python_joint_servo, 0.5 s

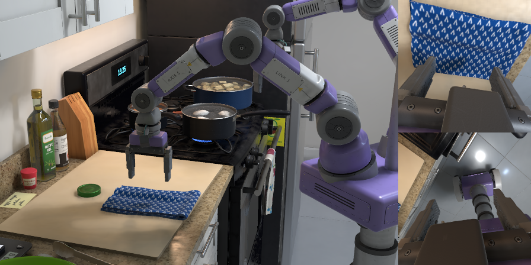R joints -33 39 9 83 -21 74 49, 421 84 273, 0 0 -100, 0 -100 0, 94. L joints 49 29 -2 86 -15 51 -86, 330 573 103, 0 -1 -100, -69 -73 0, 94. Torso joints 320. Camera -984 1217 731, 81 -49 -33, -52 -85 0
right.servo_j([-0.575, 0.674, 0.153, 1.446, -0.375, 1.284, 0.860])
right.gripper.move(0.094)
left.servo_j([0.860, 0.499, -0.030, 1.504, -0.259, 0.884, -1.503])
left.gripper.move(0.094)
torso.move(0.320)

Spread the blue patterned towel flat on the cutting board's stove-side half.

right.servo_j([-0.576, 0.676, 0.153, 1.444, -0.375, 1.285, 0.860])
left.servo_j([0.869, 0.542, -0.034, 1.518, -0.266, 0.823, -1.506])
